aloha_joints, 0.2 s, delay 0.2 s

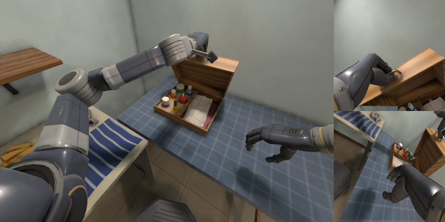R joints 91 85 -66 122 113 -79 -22, 337 -247 163, -1 0 -100, 57 82 0, 41, tips 15 19 124, 21 75 125, 4 75 125, -13 75 122, -27 78 109. L joints 21 97 -73 83 36 -49 56, 666 -32 335, 63 -26 -73, -68 28 -68, 0, tips 15 -39 124, 21 -49 125, 4 -46 123, -12 -50 120, -28 -51 110. Torso joints 471. Base. Head 11 46. Camera 113 14 533, 68 14 -72, 20 -98 0
[0.365, 1.688, -1.269, 1.443, 0.629, -0.855, 0.971, 0.00, 0.015, -0.039, 0.124, 0.021, -0.049, 0.125, 0.004, -0.046, 0.123, -0.012, -0.050, 0.120, -0.028, -0.051, 0.110, 1.595, 1.486, -1.153, 2.123, 1.976, -1.376, -0.390, 0.43, 0.015, 0.019, 0.124, 0.021, 0.075, 0.125, 0.004, 0.075, 0.125, -0.013, 0.075, 0.122, -0.027, 0.078, 0.109, 0.471, 0.000, 0.000, 0.000, 0.199, 0.800]

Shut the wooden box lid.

[0.438, 1.614, -1.268, 1.613, 0.502, -0.905, 1.072, 0.00, 0.018, -0.068, 0.111, 0.019, -0.033, 0.118, 0.005, -0.043, 0.121, -0.012, -0.050, 0.120, -0.025, -0.046, 0.108, 1.596, 1.487, -1.151, 2.124, 1.977, -1.376, -0.390, 0.43, 0.015, 0.019, 0.124, 0.021, 0.075, 0.125, 0.004, 0.075, 0.125, -0.013, 0.075, 0.122, -0.027, 0.078, 0.109, 0.470, 0.000, 0.000, 0.000, 0.199, 0.800]
